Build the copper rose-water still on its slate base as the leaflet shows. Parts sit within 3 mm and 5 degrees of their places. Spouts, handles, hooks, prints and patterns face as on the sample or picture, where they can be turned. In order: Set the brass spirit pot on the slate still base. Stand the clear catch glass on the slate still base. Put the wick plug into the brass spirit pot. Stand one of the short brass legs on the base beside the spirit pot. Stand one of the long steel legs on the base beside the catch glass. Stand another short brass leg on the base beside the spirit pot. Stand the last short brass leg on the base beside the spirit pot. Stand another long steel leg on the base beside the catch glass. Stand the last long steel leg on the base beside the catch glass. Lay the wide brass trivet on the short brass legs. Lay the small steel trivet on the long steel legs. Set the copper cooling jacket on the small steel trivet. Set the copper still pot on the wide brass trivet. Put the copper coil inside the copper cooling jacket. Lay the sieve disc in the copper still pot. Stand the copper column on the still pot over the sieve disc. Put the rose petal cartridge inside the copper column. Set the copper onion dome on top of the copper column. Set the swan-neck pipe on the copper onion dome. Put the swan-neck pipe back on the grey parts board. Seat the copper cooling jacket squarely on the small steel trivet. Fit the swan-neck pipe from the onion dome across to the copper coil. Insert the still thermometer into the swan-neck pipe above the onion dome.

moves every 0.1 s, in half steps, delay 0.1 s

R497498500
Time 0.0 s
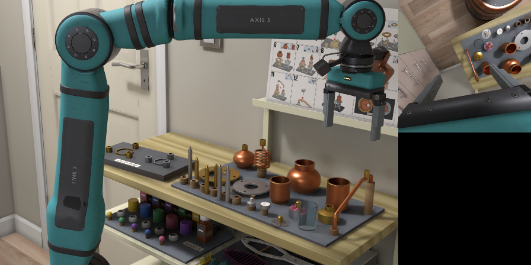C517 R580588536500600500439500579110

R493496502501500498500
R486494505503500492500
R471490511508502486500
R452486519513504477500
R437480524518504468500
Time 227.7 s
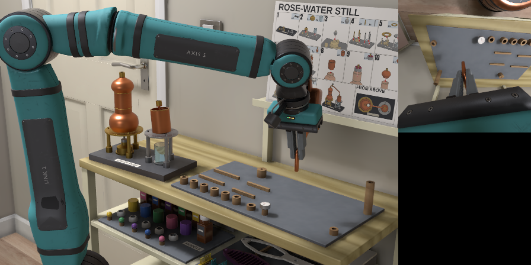C517 R555608560514596524410503543008

R415458583497452503500
R413460582497452503500
R411464583499454504500
R411466584499454504500
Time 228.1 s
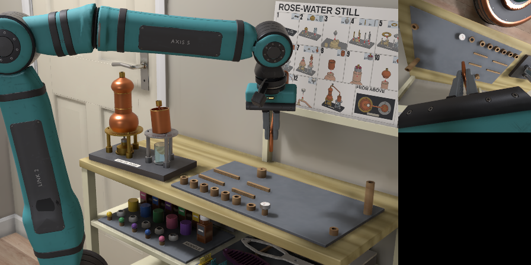C517 R543602572507597523402502520008

R412468586500454504500
R411468585500452504500
R412470586502452504500
R411470586504452504500
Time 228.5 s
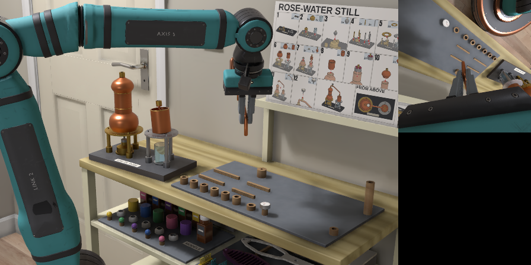C517 R527596588498597522400501490008

R410472586505454505500
R412474586505454505500
R411476585506454506500
R411478586506452507500
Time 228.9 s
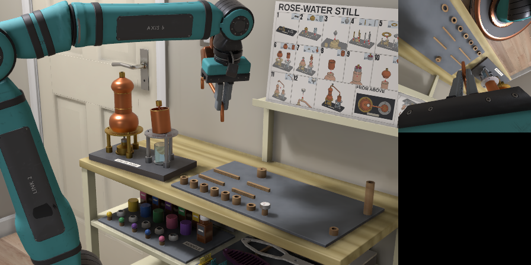C517 R513591602490597522407499464008

R411478587508452506500
R411480588509454505500
R407480592510456506500
R402482594511458506500
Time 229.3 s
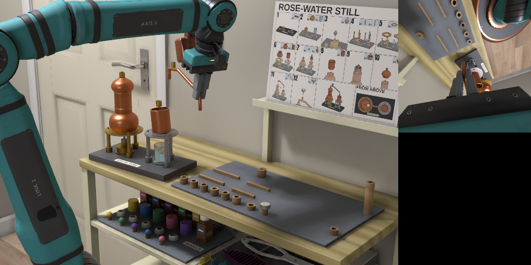C517 R500588614483596521418498443008

R403484596510462506500
R405486594509470505500
R415492585507480504500
R427498571505488503500
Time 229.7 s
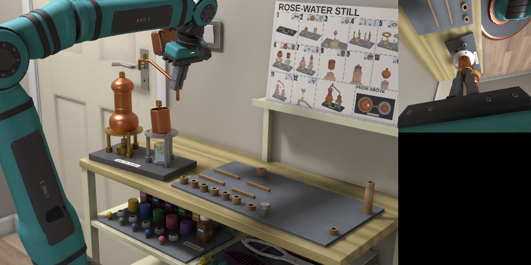C517 R483585632475595521435500424008

R446504551504494502500
R466510534
R482514519
R492516509
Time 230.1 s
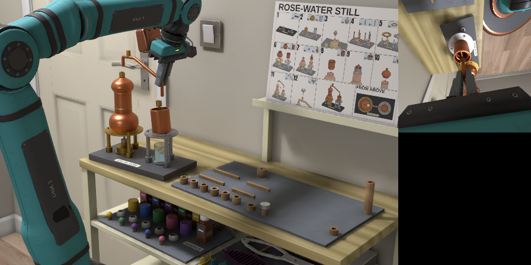C517 R473586642473594521439500421008

hold
hold
hold
hold
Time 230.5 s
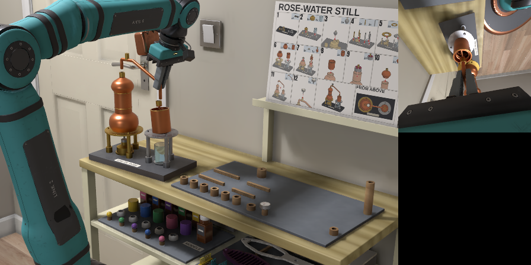C517 R472588643473594521439500421008

hold
hold
R500498497
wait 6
R498504497500498500500
R498510497
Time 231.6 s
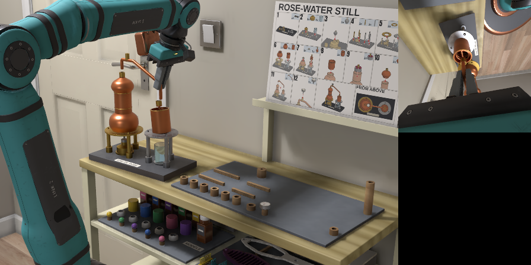C517 R472588643473594521439500421008

R496516498
R497518500500498500500
R497526500
R500532500
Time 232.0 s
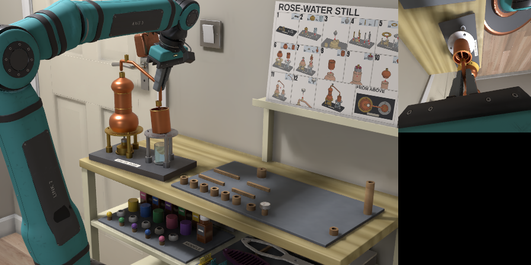C517 R472589642473594522440501420008

R498538501
R498542501
hold
hold
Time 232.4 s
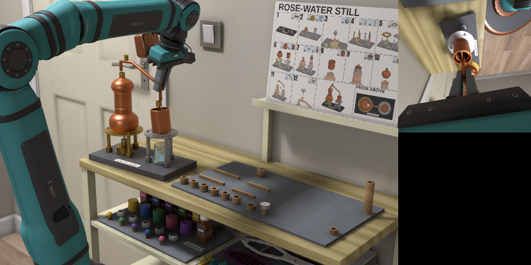C517 R472589642473593523440502420008

R500536503
R500532503
hold
hold
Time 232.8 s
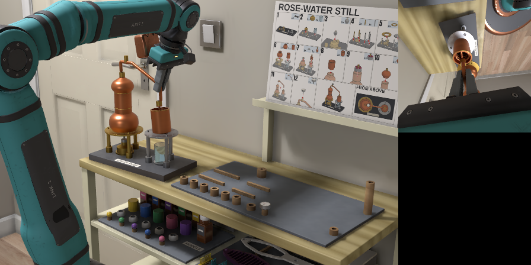C517 R472590642472593522440502420008

R498536501
R497540502
R497544502
R497546502
hold
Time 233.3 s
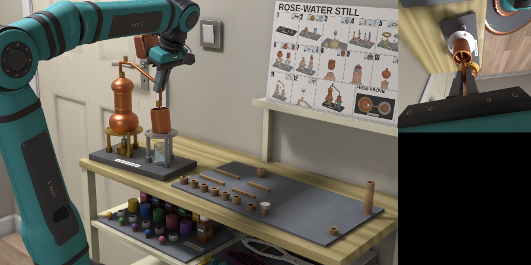C517 R472590642473593523440502420009

hold
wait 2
R500542503
R500546503
hold
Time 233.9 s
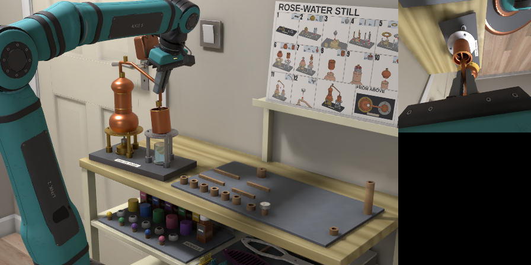C517 R472591642473593523440502420008

R497542502
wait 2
R497546502
R496552505
R496556505
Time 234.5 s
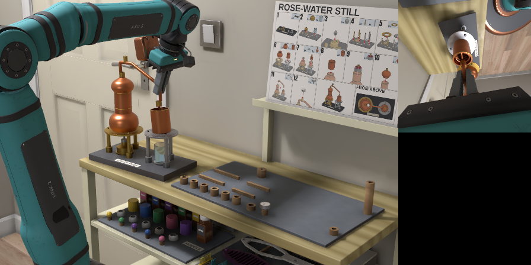C517 R472592642473593523440502420008

R496560505
hold
R501500504500500500500
hold
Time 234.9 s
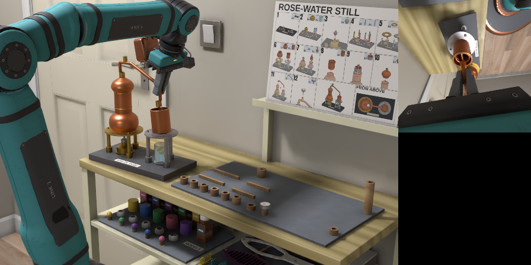C517 R471593642473593523440502420009

R501490502500500500500
hold
hold
hold
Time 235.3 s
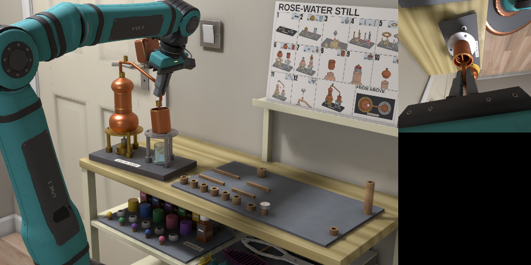C517 R472593643473593522440502420008

R496498501500500500500
R494504502497500500500
R494512502
R496516501
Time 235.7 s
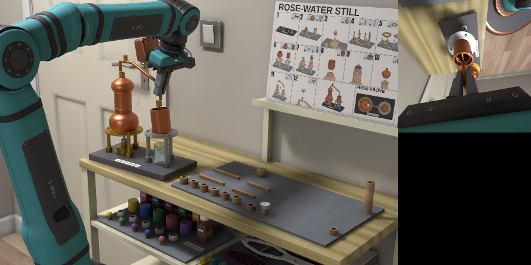C517 R472593643473594522440501420008

R499520498
R500528500
R500534500
R498538501
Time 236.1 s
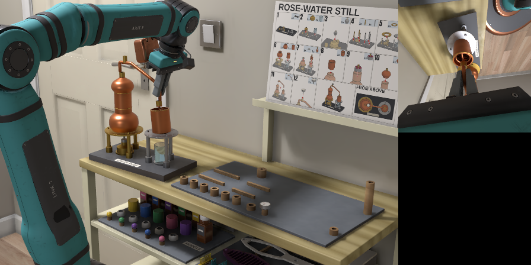C517 R471593643473594522440502420008

hold
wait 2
R500530500
R500524500
R501514502
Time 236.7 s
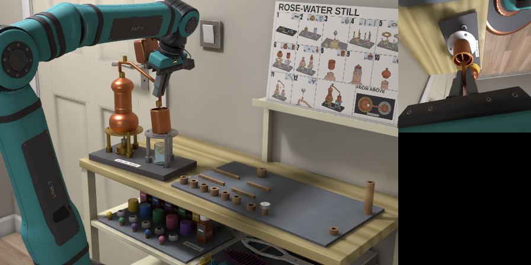C517 R471593643473593523440502420008

R500506500
R502500499
R502494499
hold
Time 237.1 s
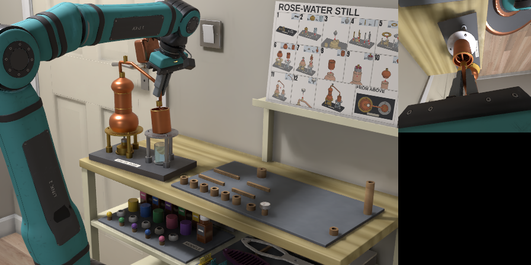C517 R472593643472594522440501420008

R499492498
hold
hold
hold
